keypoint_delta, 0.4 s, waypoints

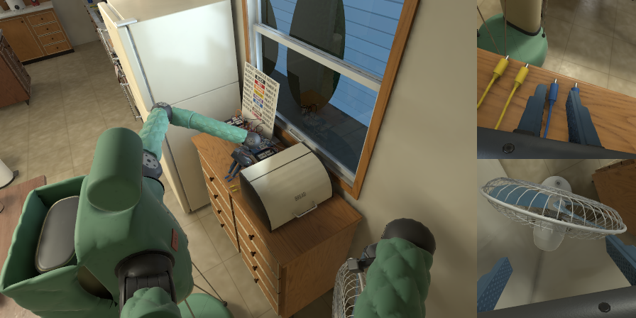R 271 713 281, 0 100 0, -29 0 96, 110. L -137 1094 1062, -58 71 -40, -57 0 82, 24. Base. Camera 1142, -6 68 73, 100 9 0

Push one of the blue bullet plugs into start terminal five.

R501500500 L489532493501501499502501499 B500500500
